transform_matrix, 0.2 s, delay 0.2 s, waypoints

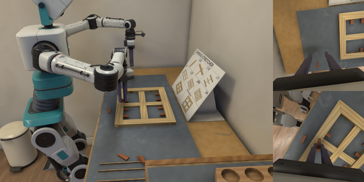R 386 -178 69, -1 0 -100, 98 18 -1, 19. L 540 160 153, 0 0 -100, -23 -97 0, 58. Base. Camera 178 -1150 613, 26 86 -45, 95 -30 -3
right matrix: -0.180 0.984 -0.007 0.386 0.984 0.180 0.003 -0.178 0.004 -0.007 -1.000 0.069; gripper: 0.019
left matrix: 0.973 -0.233 0.001 0.540 -0.233 -0.973 -0.001 0.160 0.001 0.000 -1.000 0.153; gripper: 0.058
base: 0.000 0.000 0.000

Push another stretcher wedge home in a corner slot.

right matrix: -0.712 0.702 -0.006 0.427 0.702 0.712 0.008 -0.114 0.010 0.001 -1.000 0.069; gripper: 0.015
left matrix: 0.970 -0.241 0.000 0.539 -0.241 -0.970 -0.004 0.160 0.000 0.004 -1.000 0.153
